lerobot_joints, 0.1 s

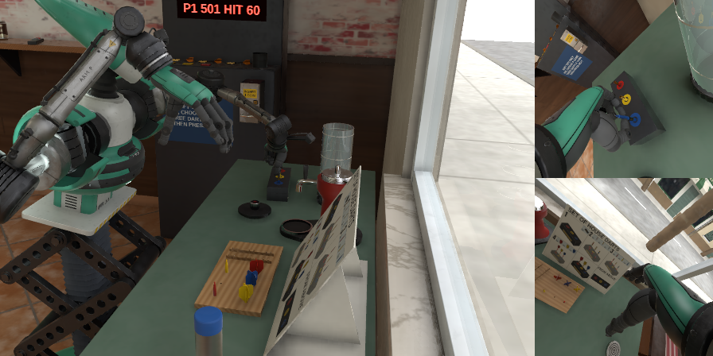R joints 112 79 -50 117 93 -105 36, 403 -327 406, 0 0 -100, 100 0 0, 96, tips 15 -12 123, 21 106 124, 4 106 125, -13 107 122, -28 104 102. L joints 111 65 -112 106 68 -106 130, 461 392 80, -11 -1 -99, 4 -100 0, 0, tips 17 -35 107, 19 -55 108, 7 -43 74, -10 -40 66, -21 -40 59. Torso joints 198. Base. Camera 662 -1153 669, -14 92 -36, 99 16 2
{"right_j1.pos": 111.7, "right_j2.pos": 79.3, "right_j3.pos": -49.7, "right_j4.pos": 116.6, "right_j5.pos": 92.6, "right_j6.pos": -105.2, "right_j7.pos": 36.2, "right_grip.pos": 100, "right_thumb_x.pos": 15.0, "right_thumb_y.pos": -12.1, "right_thumb_z.pos": 123.1, "right_index_x.pos": 21.1, "right_index_y.pos": 105.7, "right_index_z.pos": 124.2, "right_middle_x.pos": 4.0, "right_middle_y.pos": 106.3, "right_middle_z.pos": 125.3, "right_ring_x.pos": -12.5, "right_ring_y.pos": 106.7, "right_ring_z.pos": 121.6, "right_little_x.pos": -28.1, "right_little_y.pos": 104.4, "right_little_z.pos": 102.2, "left_j1.pos": 111.1, "left_j2.pos": 64.9, "left_j3.pos": -111.9, "left_j4.pos": 106.4, "left_j5.pos": 67.6, "left_j6.pos": -106.5, "left_j7.pos": 130.3, "left_grip.pos": 0, "left_thumb_x.pos": 17.3, "left_thumb_y.pos": -34.9, "left_thumb_z.pos": 106.5, "left_index_x.pos": 18.8, "left_index_y.pos": -55.5, "left_index_z.pos": 107.8, "left_middle_x.pos": 6.6, "left_middle_y.pos": -43.4, "left_middle_z.pos": 73.6, "left_ring_x.pos": -10.0, "left_ring_y.pos": -40.3, "left_ring_z.pos": 66.1, "left_little_x.pos": -21.2, "left_little_y.pos": -39.6, "left_little_z.pos": 59.2, "t1.pos": 198.3, "forward.pos": 0.0, "left.pos": 0.0, "turn_left.pos": 0.0}

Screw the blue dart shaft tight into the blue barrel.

{"right_j1.pos": 111.7, "right_j2.pos": 79.3, "right_j3.pos": -49.7, "right_j4.pos": 116.6, "right_j5.pos": 92.6, "right_j6.pos": -105.2, "right_j7.pos": 36.2, "right_grip.pos": 100, "right_thumb_x.pos": 14.9, "right_thumb_y.pos": -12.0, "right_thumb_z.pos": 123.1, "right_index_x.pos": 21.1, "right_index_y.pos": 105.6, "right_index_z.pos": 124.3, "right_middle_x.pos": 3.9, "right_middle_y.pos": 106.3, "right_middle_z.pos": 125.3, "right_ring_x.pos": -12.6, "right_ring_y.pos": 106.7, "right_ring_z.pos": 121.6, "right_little_x.pos": -28.1, "right_little_y.pos": 104.3, "right_little_z.pos": 102.2, "left_j1.pos": 111.1, "left_j2.pos": 64.9, "left_j3.pos": -112.0, "left_j4.pos": 106.5, "left_j5.pos": 67.6, "left_j6.pos": -106.5, "left_j7.pos": 130.4, "left_grip.pos": 0, "left_thumb_x.pos": 18.3, "left_thumb_y.pos": -42.7, "left_thumb_z.pos": 101.9, "left_index_x.pos": 19.9, "left_index_y.pos": -48.8, "left_index_z.pos": 103.8, "left_middle_x.pos": 6.6, "left_middle_y.pos": -43.4, "left_middle_z.pos": 70.6, "left_ring_x.pos": -10.0, "left_ring_y.pos": -40.3, "left_ring_z.pos": 63.1, "left_little_x.pos": -21.2, "left_little_y.pos": -39.6, "left_little_z.pos": 56.2, "t1.pos": 198.3, "forward.pos": 0.1, "left.pos": 0.0, "turn_left.pos": 0.0}
